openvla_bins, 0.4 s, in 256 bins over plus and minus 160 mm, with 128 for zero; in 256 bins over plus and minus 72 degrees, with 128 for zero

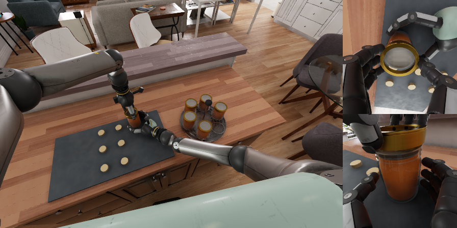R -212 37 825, -83 -36 43, 55 -67 50, 79, tips 0 -49 145, 23 47 147, 0 47 147, -23 47 147. L -219 -13 764, 0 60 80, 49 70 -52, 65, tips 0 41 145, 23 -35 147, 0 -42 147, -23 -35 147. Base. Camera 738, 0 -59 -80

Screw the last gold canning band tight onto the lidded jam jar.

128 128 128 128 128 128 159 128 128 128 128 128 128 128 128 128 128 128 128 128 129 129 128 128 128 101 128 128 128 128 128 128 128 128 128 128 128 128 128 128 128
